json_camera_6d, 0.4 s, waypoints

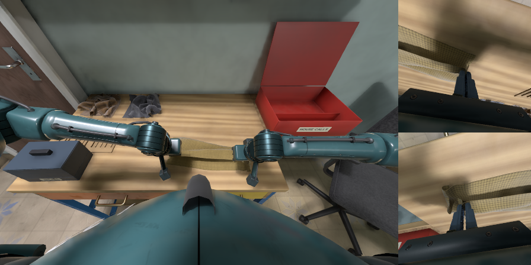R 165 93 544, -1 28 96, -100 1 -2, 6. L -113 73 537, 0 28 96, -100 1 0, 2. Base. Head 0 49. Camera 1287, 0 -66 -75
{"right": {"position": [0.165, 0.093, 0.544], "rotation": [0.012, 0.960, -0.279, -1.000, 0.008, -0.017], "gripper": 0.006}, "left": {"position": [-0.113, 0.073, 0.537], "rotation": [0.012, 0.961, -0.276, -1.000, 0.011, -0.005], "gripper": 0.002}, "base": [0.000, 0.000, 0.000], "head": [-0.001, 0.851]}

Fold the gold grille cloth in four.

{"right": {"position": [0.163, 0.069, 0.518], "rotation": [0.015, 0.960, -0.279, -1.000, 0.013, -0.011], "gripper": 0.002}, "left": {"position": [-0.111, 0.060, 0.521], "rotation": [0.011, 0.961, -0.276, -1.000, 0.009, -0.009], "gripper": 0.000}, "base": [0.000, 0.000, 0.000], "head": [0.000, 0.850]}
